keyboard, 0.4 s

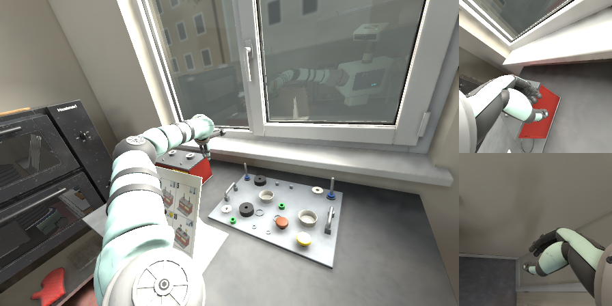R 604 188 102, 0 100 1, 93 0 36, 22, tips 13 22 105, 20 56 105, 5 57 106. L -168 359 725, 1 100 1, 46 1 -89, 22, tips 13 -22 105, 20 -57 105, 5 -57 105. Base. Head 59 20. Camera 510, -8 44 89, 98 17 0

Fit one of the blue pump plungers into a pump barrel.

R> d1 f1 L> w1 B 23 -55 -2.3
